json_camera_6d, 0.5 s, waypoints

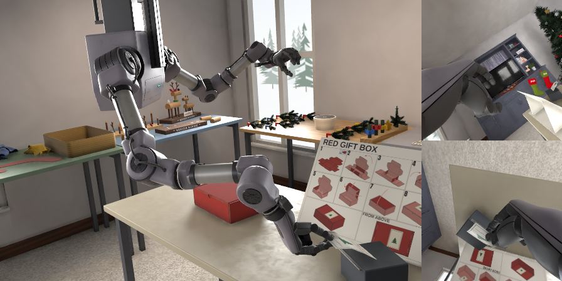R 276 236 965, 97 13 20, -16 98 12, 0, tips 15 40 124, 21 51 125, 5 50 124, -12 43 56, -28 40 51. L 334 -295 1666, 36 74 -57, -17 65 74, 45, tips 15 -17 124, 23 -76 125, 5 -77 126, -11 -40 66, -27 -38 60. Base. Camera 1366, -9 -97 -23
{"right": {"position": [0.276, 0.236, 0.965], "rotation": [0.179, 0.149, -0.973, -0.155, 0.980, 0.121], "gripper": 0.000, "thumb": [0.015, 0.040, 0.124], "index": [0.021, 0.051, 0.125], "middle": [0.005, 0.050, 0.124], "ring": [-0.012, 0.043, 0.056], "little": [-0.028, 0.040, 0.051]}, "left": {"position": [0.334, -0.295, 1.666], "rotation": [-0.917, 0.170, -0.362, -0.170, 0.653, 0.738], "gripper": 0.045, "thumb": [0.015, -0.017, 0.124], "index": [0.023, -0.076, 0.125], "middle": [0.005, -0.077, 0.126], "ring": [-0.011, -0.040, 0.066], "little": [-0.027, -0.038, 0.060]}, "base": [0.000, 0.000, 0.000]}

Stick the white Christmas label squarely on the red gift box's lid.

{"right": {"position": [0.252, 0.205, 0.953], "rotation": [0.189, 0.145, -0.971, -0.172, 0.979, 0.112], "gripper": 0.000, "thumb": [0.016, 0.052, 0.119], "index": [0.020, 0.045, 0.123], "middle": [0.005, 0.045, 0.121], "ring": [-0.012, 0.043, 0.056], "little": [-0.027, 0.039, 0.051]}, "left": {"position": [0.334, -0.295, 1.666], "rotation": [-0.917, 0.170, -0.362, -0.170, 0.653, 0.738], "gripper": 0.045, "thumb": [0.015, -0.017, 0.124], "index": [0.023, -0.076, 0.125], "middle": [0.005, -0.077, 0.126], "ring": [-0.011, -0.040, 0.066], "little": [-0.027, -0.037, 0.059]}, "base": [0.000, 0.000, 0.000]}
